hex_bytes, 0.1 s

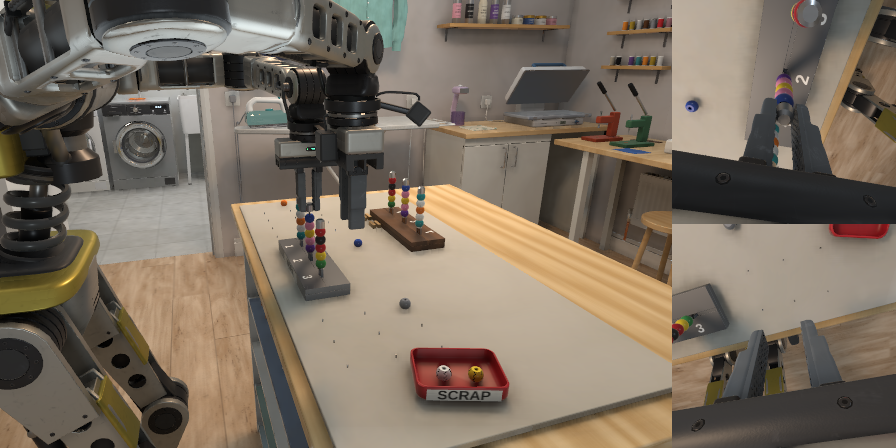R 21 196 591, 0 100 0, 25 0 -97, 30. L -51 251 820, 0 100 0, -96 0 -29, 15. Base. Camera 1213, 0 33 94, 100 0 0

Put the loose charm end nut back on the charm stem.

800800800800800800B9880180081A800800800FFF800800800
